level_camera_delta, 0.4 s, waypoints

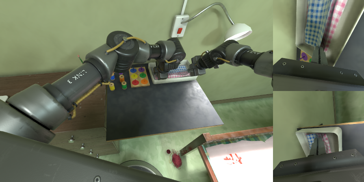R 357 523 592, -7 84 54, 12 55 -83, 2. L 136 523 559, -8 84 54, 12 55 -83, 3. Base. Camera 563, 0 78 62, 100 0 0

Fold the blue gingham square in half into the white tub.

R501506491498500500514 L500506492498500499513 B500500500
